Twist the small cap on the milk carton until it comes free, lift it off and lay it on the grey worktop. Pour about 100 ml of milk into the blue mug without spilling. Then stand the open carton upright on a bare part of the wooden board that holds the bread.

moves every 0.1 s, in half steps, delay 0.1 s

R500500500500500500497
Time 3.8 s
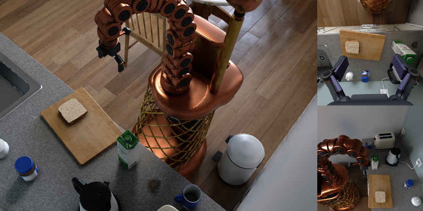C557 R469780476500600500577500437096e517723506

R502506490500512500500
R508514471500530500493
R515520454500548500500
R518526442500562500494
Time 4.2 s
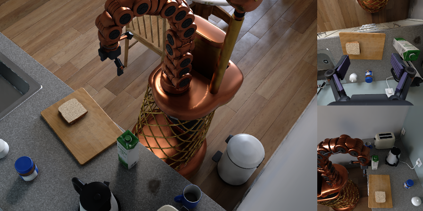C557 R471783471500600500563500423089e519723502

R519528433500570500500
R519530430498574499494
R521530432497574501500
R523532431497576501494
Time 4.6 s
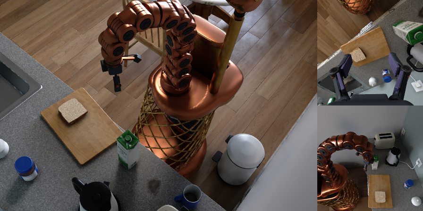C557 R475790456500600501516501401080e521727490

R525534429499576502500
R522536430499576502493
R522538430497576501500
R522540433496574499492
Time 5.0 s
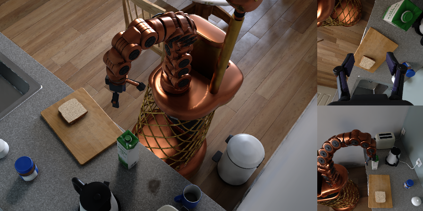C557 R480798442500600501461501408070e524733478

R522542433497574501500
R524542434497576501492
R524544434497576501500
R524546434498576499493
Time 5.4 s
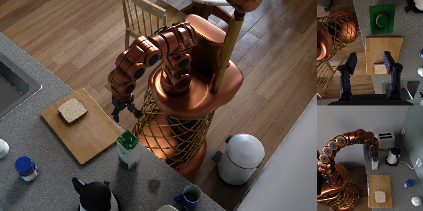C557 R484807428500600501418500442059e526739468

R522546437498572499500
R520542443497566501500
R513538453497548501500
R503538461497528501500
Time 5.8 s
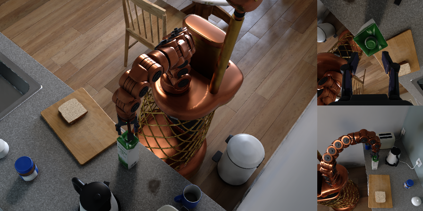C557 R489816416500600501401500485054e526746459

R495530475497512501500
hold
hold
hold
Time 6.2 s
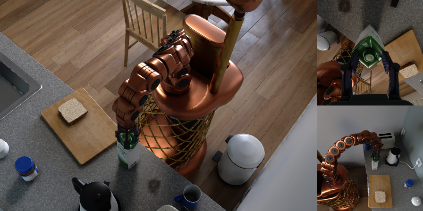C557 R488820413500600500400500490054e525749457

R500500500500500500486
R502502501
R502502504
R502502504
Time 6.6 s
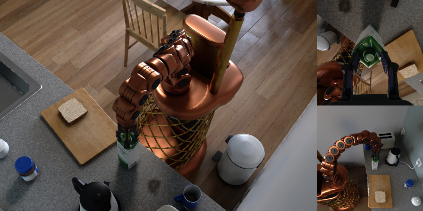C557 R488820413500600500400500490043e525749457

hold
hold
R500500500500500500460
hold
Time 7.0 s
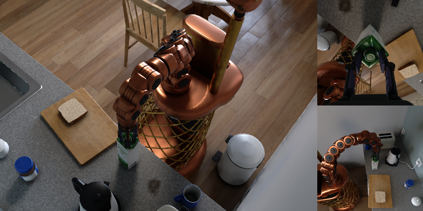C557 R488820413500600500400500490039e526749457

hold
hold
hold
hold
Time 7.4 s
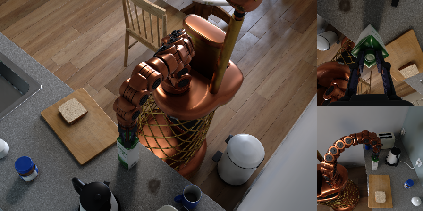C557 R488820413500600500400500490027e526749457

hold
hold
hold
hold
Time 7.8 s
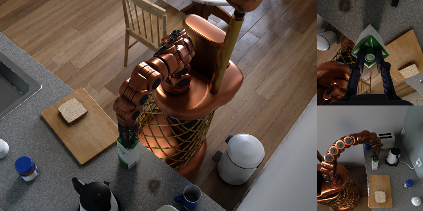C557 R488820413500600500400500490026e526749457

R500502500
R500508500
R500514500
R500518500
R500520500
hold
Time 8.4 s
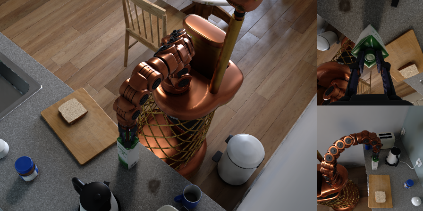C557 R488820413500600500400500490026e526749457

R500522500500496500500
R500522500500486500500
R500522500500472500500
R500522500500456500500
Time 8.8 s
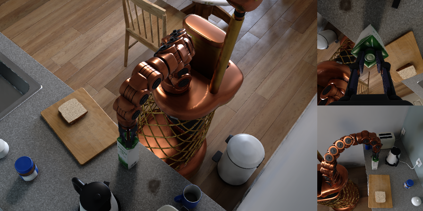C557 R488820413500600499402500481026e526748458

R500522500500442500500
R500522500503430499500
R500522500503436499500
R500522500500464500500
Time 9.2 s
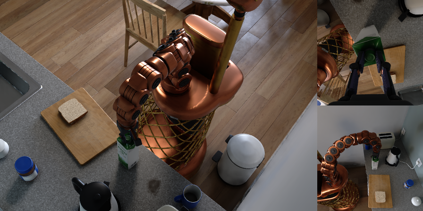C557 R488820413500600500419500441026e525748458

hold
hold
R500522500501496498500
R500518500501472498500
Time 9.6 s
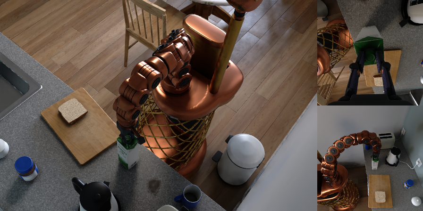C557 R488820413500600500423500437026e525747458

R500514500500442500500
R500510500502426501500
R500510500502422501500
R502510501500422500500
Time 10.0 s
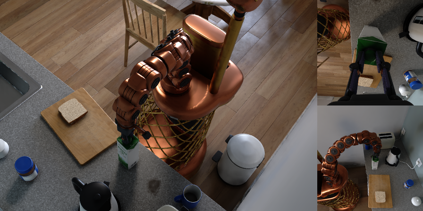C557 R488820413500600500460500408026e524747458

R502510501500422500500
R502510501500422500500
R500510500500422500500
R500510500500422500500
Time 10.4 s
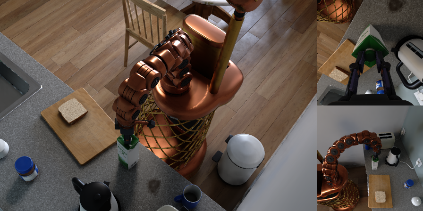C557 R488820413500600500515500401026e523745459

R500510500500422500500
R502510501500422500500
R502510501500422500500
R501510503500422500500
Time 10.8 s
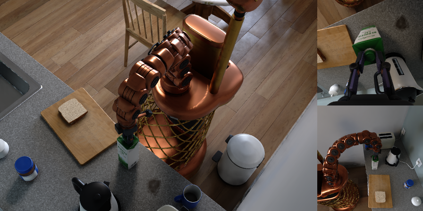C557 R488820413500600500565500424026e522744459

R499510502500422500500
R500510500500422500500
R500510500500422500500
R499510502500422500500
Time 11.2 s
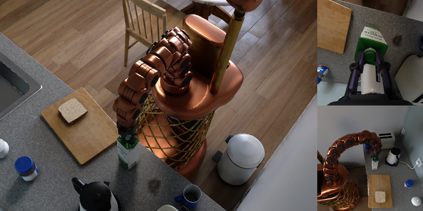C557 R488820413500600500596500470026e521743460

R499512502500422500500
R501512503500422500500
R501510503500422500500
R499510502501422498500
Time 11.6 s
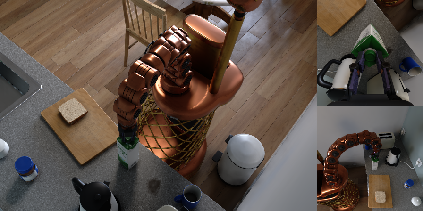C557 R488820413500600500597501526026e519742461

R499512502501422498500
R499510502500422500500
R501510503500422500500
R501510503501422498500
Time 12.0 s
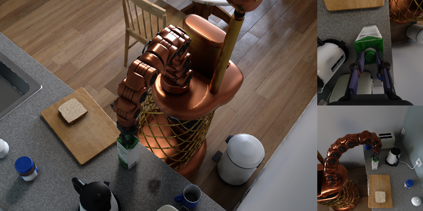C557 R488820413500600499568501573026e518741462

R499510502503422499500
R499510502502422501500
R499510502500422500500
R499510502501422498500
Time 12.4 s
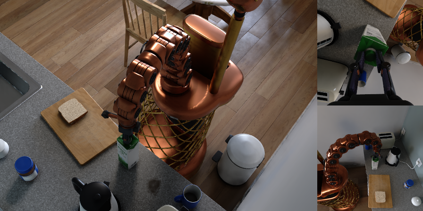C557 R489820413500600499518501598026e515741464

R499510502503422499500
R499510502502422501500
R499510502502426501500
R499510502502452501500
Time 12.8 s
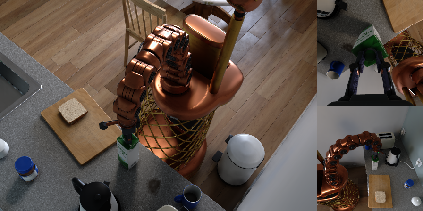C557 R488820413500600499464501593026e513741465

hold
hold
hold
R500498500
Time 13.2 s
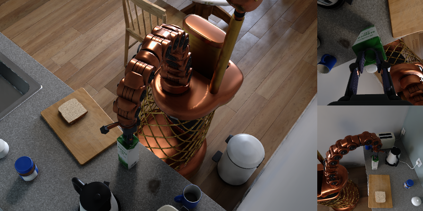C557 R488820413500600499457501590026e513741465

R499494502
R499486502
R499482502
R500486500
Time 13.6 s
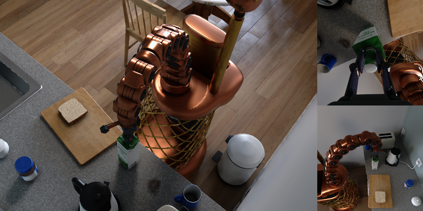C557 R488817413500600500457500590026e513740465

hold
hold
hold
R477498523500506500500
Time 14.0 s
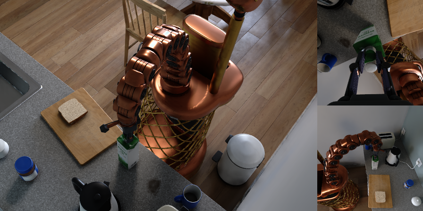C557 R488816413500600500457500590026e513740465

R452500542500516500500
R433518544499526497500
R431542530501534498500
R438570501502540501500
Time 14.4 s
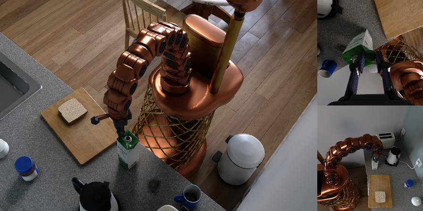C557 R476821421501600500473500596026e505741469

R452588471501542503500
R459602454499542502500
R460606453499542502500
R460602453498542503500
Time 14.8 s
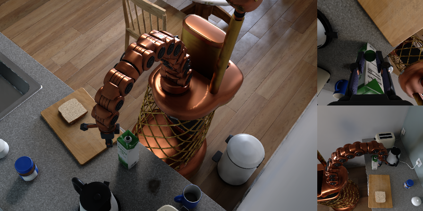C557 R466841414501600501504499600026e496753458

R463604452498542503500
R463602455496542502500
R465600456496540502500
R474590467498530503500
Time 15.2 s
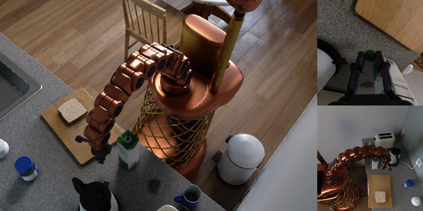C557 R458862404501600501533499594026e487769445

R483580479498518503500
R492560490
R499544497497504501500
R503524499
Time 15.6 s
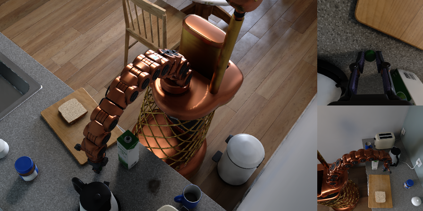C557 R456876401500600500541500591026e484777441

R501510498500500500517
hold
hold
hold
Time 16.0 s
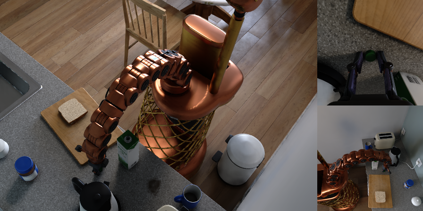C557 R456877401500600500541500591043e484778440

hold
hold
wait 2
R500468500500502500511
R501436503498504499527
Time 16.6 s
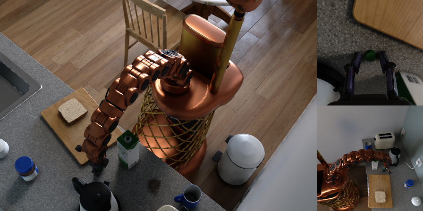C557 R456875401500600500542500591045e484777441

R509420511491508489500
R521430522484512474525
R532450532475514459500
R538468536469512450515
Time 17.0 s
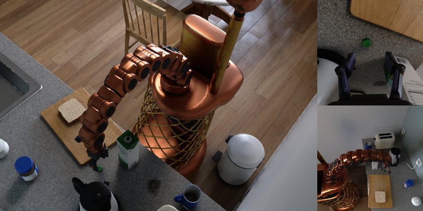C557 R460860405515598488549503587076e480767454

R539478539466512447500
R541478538464512446507
R542478541464512446500
R539478539464512446507
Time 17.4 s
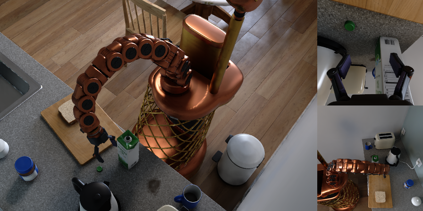C557 R469856414547580462558504581088e466772479

R535478537468510448500
R534480536470508452505
R530482530474508460500
R522486525478506468500
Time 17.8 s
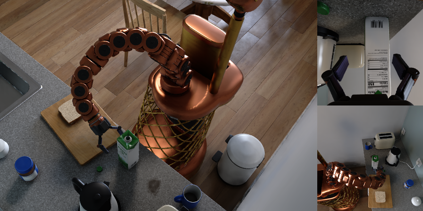C557 R476851421565551443565502576096e458785500

R511492512489502480500e486528527
R502496504496500492500
R500500500
hold
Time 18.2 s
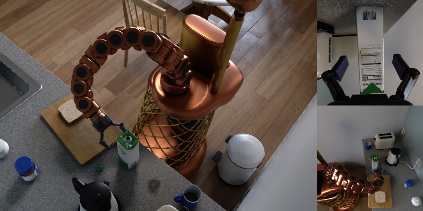C557 R478850423568542440566500575096e456789503

hold
hold
R519512484
R539522469
R548528458
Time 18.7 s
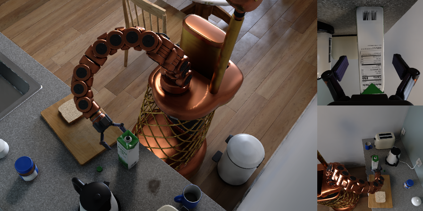C557 R480852420568542440566500575096e457790501

R546528461
R538526466
R530518474
R516510487
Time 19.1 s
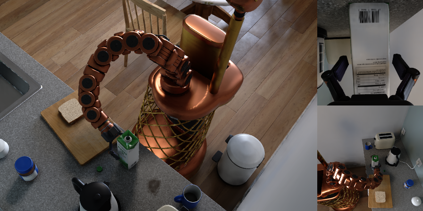C557 R489857413569542440566500576096e459794495

Re499490487
hold
R500500500500500500460
R500498500500500500460
